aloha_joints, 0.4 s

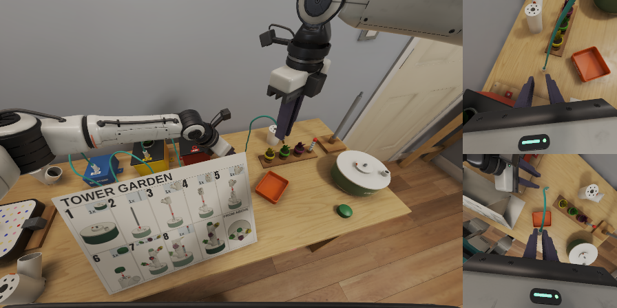R joints 111 30 -99 91 108 -92 20, 480 -134 290, 0 -1 -100, 64 -77 1, 12. L joints 81 24 -101 85 72 -43 20, 579 -3 92, 36 -41 -84, -76 -65 0, 31. Torso joints 394. Base. Head 0 49. Camera 148 0 580, 66 0 -75, 0 -100 0
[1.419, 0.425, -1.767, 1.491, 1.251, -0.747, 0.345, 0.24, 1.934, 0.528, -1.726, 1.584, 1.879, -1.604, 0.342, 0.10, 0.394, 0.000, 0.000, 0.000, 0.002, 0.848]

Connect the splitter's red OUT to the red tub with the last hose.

[1.341, 0.342, -1.778, 1.382, 1.183, -0.651, 0.299, 0.24, 1.934, 0.529, -1.726, 1.584, 1.879, -1.605, 0.342, 0.00, 0.394, 0.000, 0.000, 0.000, 0.002, 0.848]
